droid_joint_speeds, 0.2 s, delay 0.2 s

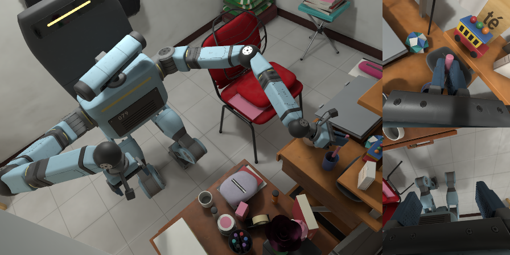R joints 127 34 -100 89 -60 101 -125, 577 -195 419, 0 0 -100, 0 -100 0, 94. L joints 100 37 -110 60 35 -60 -83, 894 502 223, 71 60 -38, 69 -71 16, 10. Torso joints 126. Camera 1094 -133 1191, -56 22 -80, 60 77 -21

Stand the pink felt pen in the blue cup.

[0.00, 0.00, 0.00, 0.00, 0.00, 0.00, 0.00, 0.00, -0.02, -0.01, -0.04, -0.02, -0.08, 0.03, -0.04, 1.00, 0.000]
